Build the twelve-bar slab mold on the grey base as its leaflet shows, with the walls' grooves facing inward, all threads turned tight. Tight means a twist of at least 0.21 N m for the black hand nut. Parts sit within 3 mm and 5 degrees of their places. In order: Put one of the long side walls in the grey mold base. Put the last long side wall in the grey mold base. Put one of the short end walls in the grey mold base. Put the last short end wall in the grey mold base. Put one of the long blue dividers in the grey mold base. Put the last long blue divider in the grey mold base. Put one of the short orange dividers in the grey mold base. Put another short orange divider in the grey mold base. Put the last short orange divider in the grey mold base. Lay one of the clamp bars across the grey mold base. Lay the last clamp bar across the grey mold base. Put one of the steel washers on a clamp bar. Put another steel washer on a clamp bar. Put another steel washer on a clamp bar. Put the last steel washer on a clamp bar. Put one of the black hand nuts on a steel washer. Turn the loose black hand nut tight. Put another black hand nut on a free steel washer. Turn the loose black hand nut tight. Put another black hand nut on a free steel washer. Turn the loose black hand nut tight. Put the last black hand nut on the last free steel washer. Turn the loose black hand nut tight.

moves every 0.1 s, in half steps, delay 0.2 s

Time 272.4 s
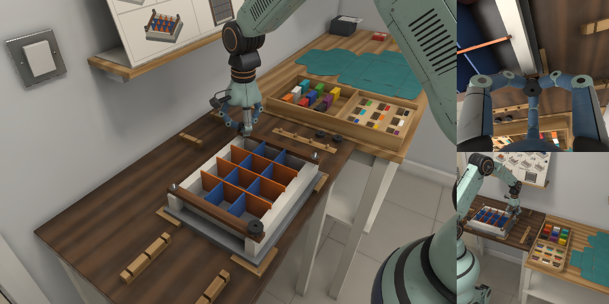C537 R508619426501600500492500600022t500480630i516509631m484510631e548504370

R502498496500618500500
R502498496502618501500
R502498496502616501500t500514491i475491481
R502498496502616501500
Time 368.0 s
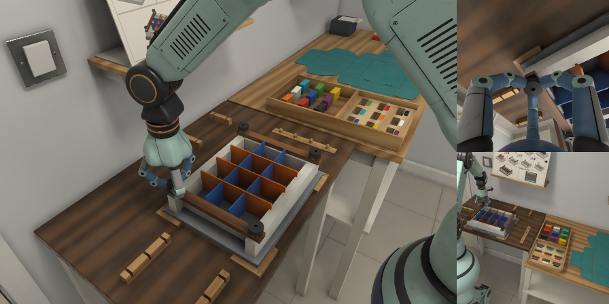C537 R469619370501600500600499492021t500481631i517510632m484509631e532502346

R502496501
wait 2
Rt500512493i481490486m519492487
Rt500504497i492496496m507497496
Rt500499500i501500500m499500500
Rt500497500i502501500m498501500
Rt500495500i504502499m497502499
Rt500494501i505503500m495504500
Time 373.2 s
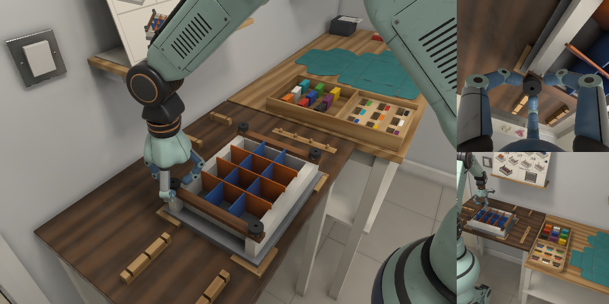C537 R470619370500600501584500446037t500473633i523513632m477514632e533502346

hold
Ri496498500m504497500
Rt500501500i496497500m504497500
R500500500t500498500i496497500m504498500
Ri496497500m504498500
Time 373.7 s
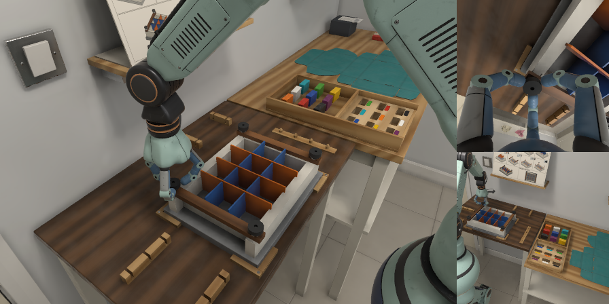C537 R470619370500600501584500446028t500478633i519511632m481511632e533502346

Rt500503498i496498497m504498497
Rt500511494i486492490m513492490
Rt500518489i478488481m521488481
Rt500518488i476486479m523487479
R500498500500526500500t500517489i478486480m522487481
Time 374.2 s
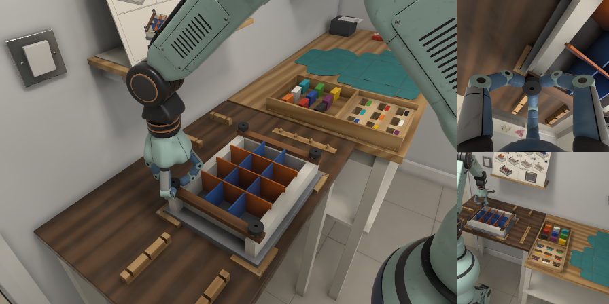C537 R470619370500600501584500446024t500479632i517510632m484509632e533502346

R500498500500574500500t500513492i482488485m518489486
R500498500500604500500t500511493i485490488m515490489
R500498500502614501500t500512492i484490487m516489488
R500498500502618501500t500514491i481488485m518488485
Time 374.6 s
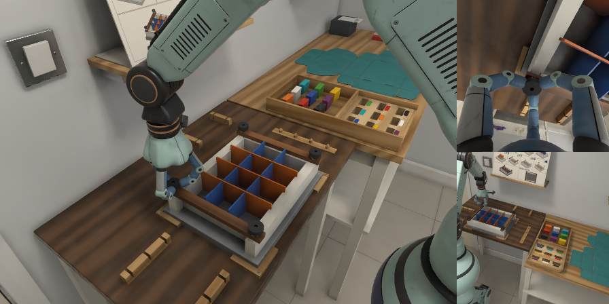C537 R470619370501600501567500426021t500480631i515509631m485510631e533502346

R502498501499618502500t500516489i479487482m520487482
R502498501499618502500t500517488i479487481m521487481
R502498501499618502500
R502498501499616502500t500517489
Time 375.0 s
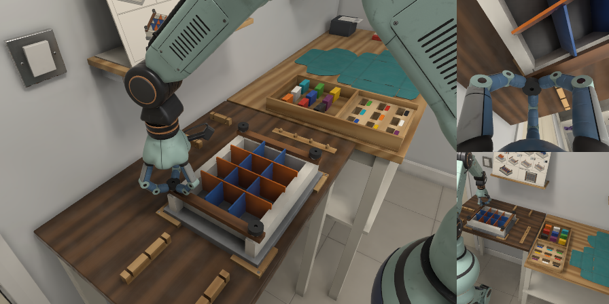C537 R469619370501600501486501401021t500480631i515509631m485509631e532502345

R502498501499618502500
R504498500500616500500
R504498500500618500500
R503498499499616502500
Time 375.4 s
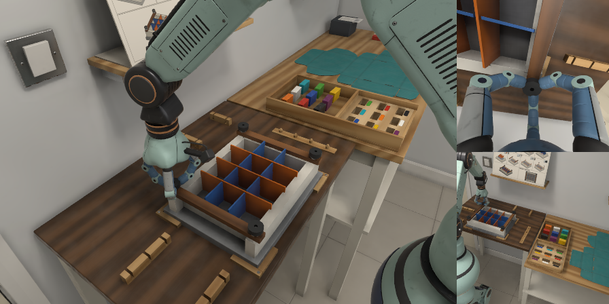C537 R469619370501600501414501448021t500480631i515510631m485510631e532502346

R504498497501616503500
R504498497501618503500
R504498497499618502500
R504498497499616502500
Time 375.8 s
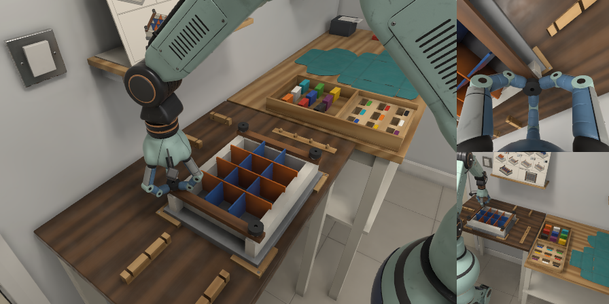C537 R469619371501600501406501534021t500481631i515510631m485510631e532502346

R502498496502616501500
R502498496502616501500
R502498496501620503500m520484481
R500498496501592503500
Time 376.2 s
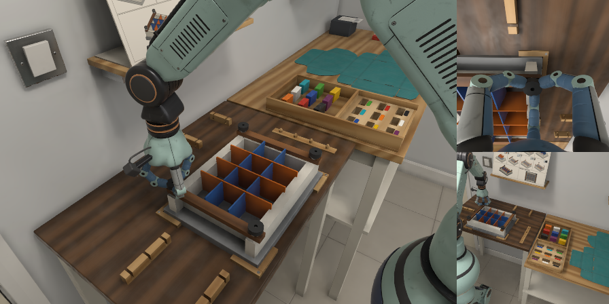C537 R470619371501600501466500594021t500481631i516509631m486511631e532502346

R499498497500544500500i476489481m517482482
R497498496500512500500
hold
hold
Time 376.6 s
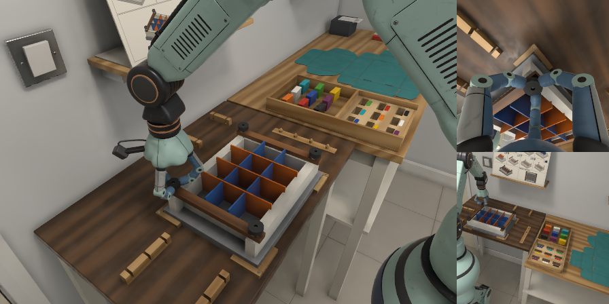C537 R470619371501600500529499596021t500481631i518507631m489513630e532502346

R497498496500542500500i474490480m516481482
R497498496500578500500
R497498496502572501500i474491480m515480482
R496498498502552501500
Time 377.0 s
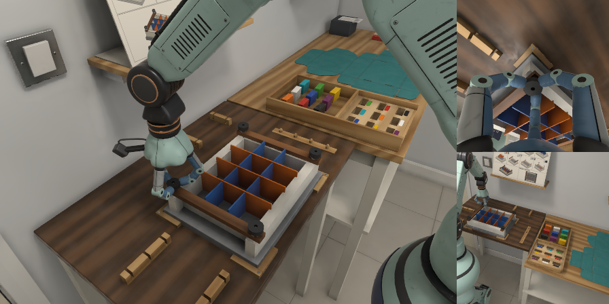C537 R470619371501600500541500591021t500481631i518507631m488513631e532502346

R498498499500528500500
hold
Ri473492481m515479483
hold
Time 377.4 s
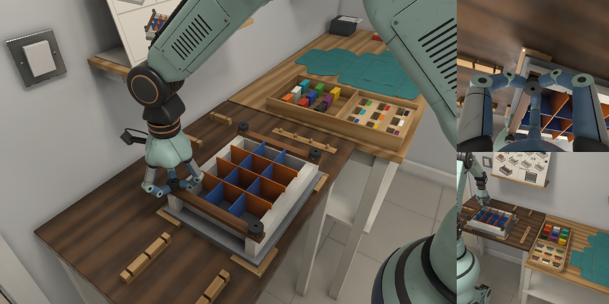C537 R470619371501600500573499569021t500480631i518507631m488513631e533502346

R498498499500508500500i473493480m514478482
R498498499500530500500
R498498499500550500500
R498498499500548500500
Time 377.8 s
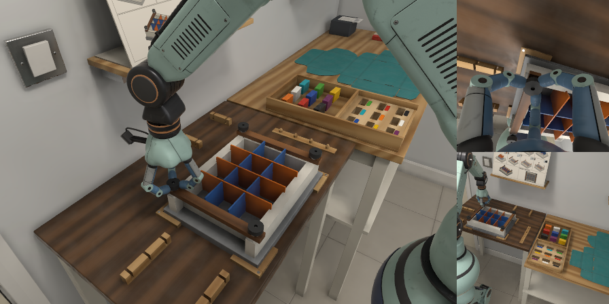C537 R470619371501600500576499565021t500480631i518508631m488513631e533502346

R498498499500536500500
R498498499500520500500t500517488i472494480m514477482
hold
Rm513476482
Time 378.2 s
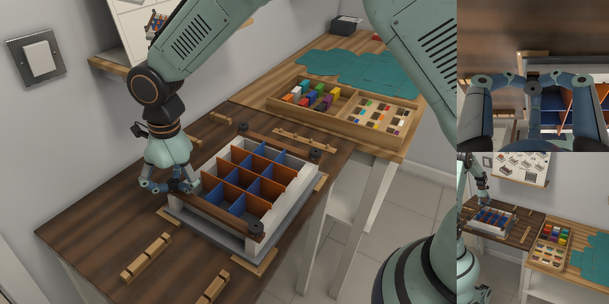C537 R470619370501600500591499540021t500480631i518508631m488513631e532502346

hold
Rt500513492i479492486m513481486
Rt500505497i492498496m505494496
Rt500499500i501500500m499500500
Rt500497500i502501500m497501500
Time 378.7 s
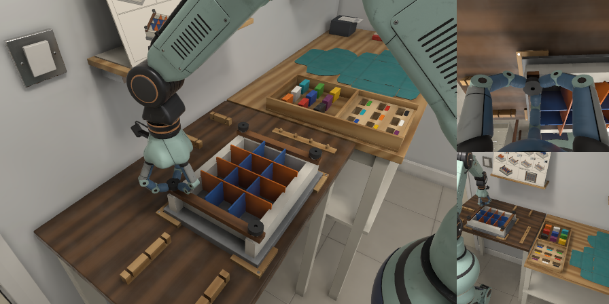C537 R470619370501600500592499540021t500480631i517509631m488512631e533502346

Rt500495500i503502500m495501500
Rt500493501i504504500m491501500
Rt500496501i504504500m490501501
R500500500i502503500m492499501
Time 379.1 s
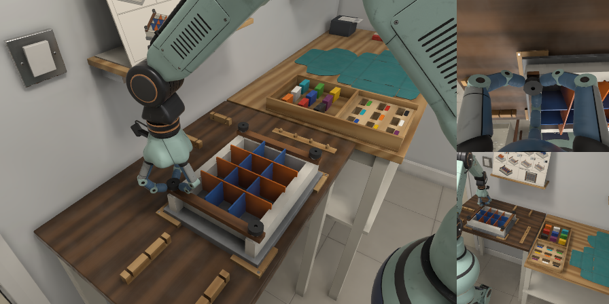C537 R470619370501600500592499539028t500477632i520509632m486515632e533502346

Rt500501500m497498501
hold
R500496500
R500478500
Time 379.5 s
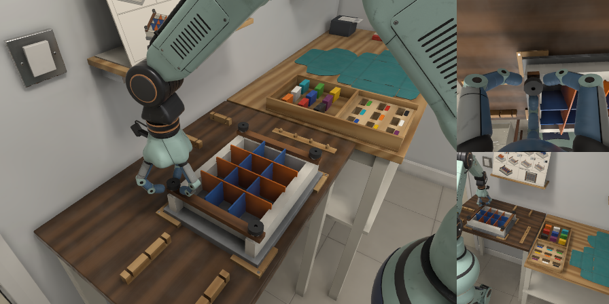C537 R470619370501600500592499539038t500473632i523513632m477514632e532502346

R500458500
R500446500
R503440499
R513438495
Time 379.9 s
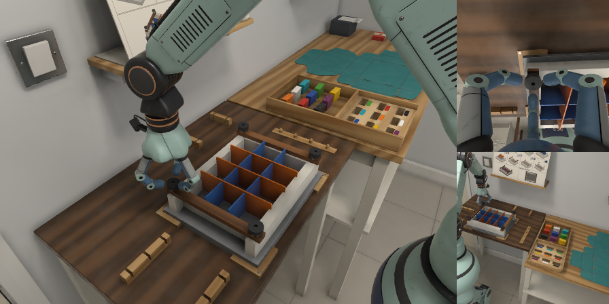C537 R470614370501600500592499539037t500474632i523513632m477513633e534500345

R529440489
R551448482
R568456477
R576460474
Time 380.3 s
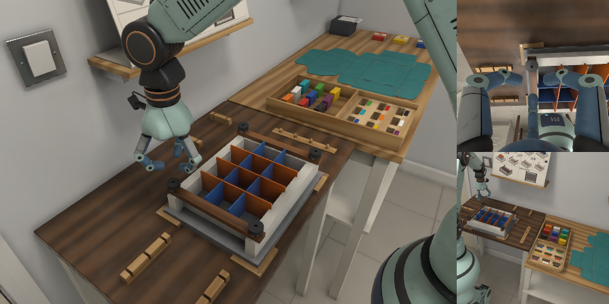C537 R473601369500600500592499539037t500474632i523513632m477513633e542493342

R574462473500500500500
R561470478
R545478484
R523490493
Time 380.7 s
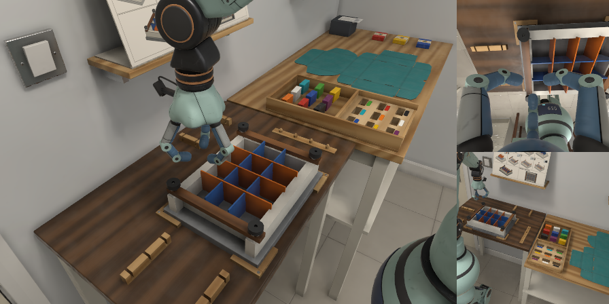C537 R488592364500600501592500539037t500474632i523513632m477513633e557484336

R507496499
R500500500
hold
hold
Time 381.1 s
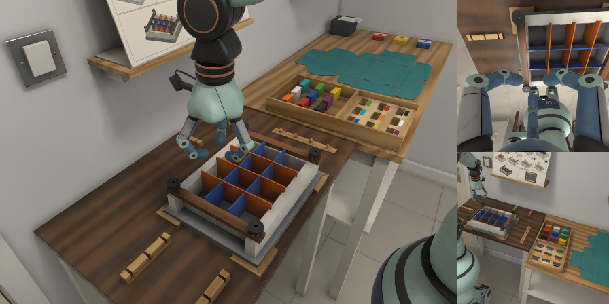C537 R495589362500600501592500539037t500474632i523513632m477513633e564481333

hold
hold
hold
hold
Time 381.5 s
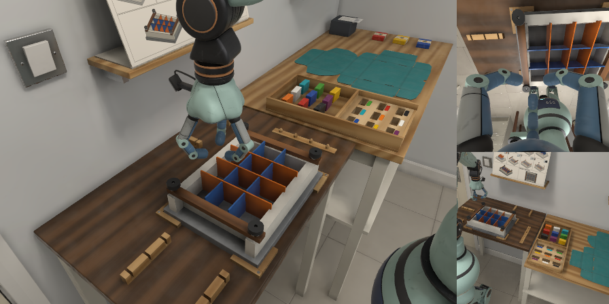C537 R494589361500600501592500539037t500474632i523513632m477513633e564481333

hold
hold
hold
hold
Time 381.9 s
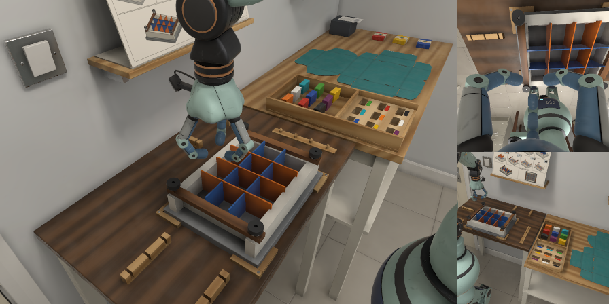C537 R494589361500600501592500539037t500474632i523513632m477513633e564481333

done
